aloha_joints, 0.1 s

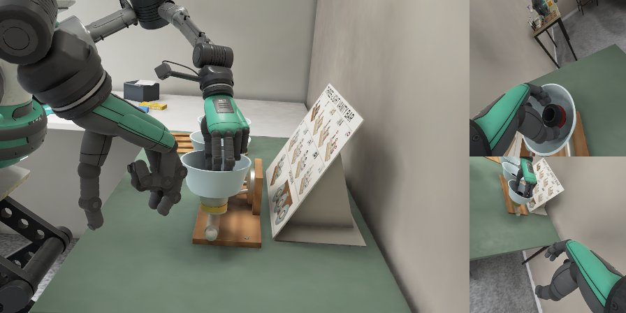R joints 114 100 -76 104 115 -84 -35, 424 -441 233, 1 -1 -100, 74 67 0, 62, tips 14 8 124, 23 85 125, 6 85 126, -10 40 66, -22 39 60. L joints 137 27 -120 102 125 -37 -12, 499 -43 143, -1 1 -100, -33 94 1, 53, tips 15 -13 124, 23 -81 125, 6 -81 125, -10 -40 66, -21 -39 59. Torso joints 157. Base. Camera 534 -945 457, 0 95 -30, 100 2 6
[2.388, 0.471, -2.088, 1.784, 2.173, -0.641, -0.202, 0.56, 0.015, -0.013, 0.124, 0.023, -0.081, 0.125, 0.006, -0.081, 0.125, -0.010, -0.040, 0.066, -0.021, -0.039, 0.059, 1.987, 1.744, -1.318, 1.808, 2.016, -1.458, -0.604, 0.64, 0.014, 0.008, 0.124, 0.023, 0.085, 0.125, 0.006, 0.085, 0.126, -0.010, 0.040, 0.066, -0.022, 0.039, 0.060, 0.157, 0.000, 0.000, 0.000]

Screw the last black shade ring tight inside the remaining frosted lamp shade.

[2.700, 0.273, -2.363, 1.910, 2.059, -0.398, 0.456, 0.56, 0.015, -0.013, 0.124, 0.023, -0.081, 0.125, 0.006, -0.081, 0.125, -0.010, -0.040, 0.066, -0.021, -0.039, 0.060, 1.987, 1.745, -1.319, 1.808, 2.016, -1.458, -0.606, 0.64, 0.015, 0.008, 0.124, 0.023, 0.085, 0.125, 0.006, 0.085, 0.126, -0.010, 0.041, 0.065, -0.021, 0.039, 0.060, 0.157, 0.000, 0.000, 0.000]
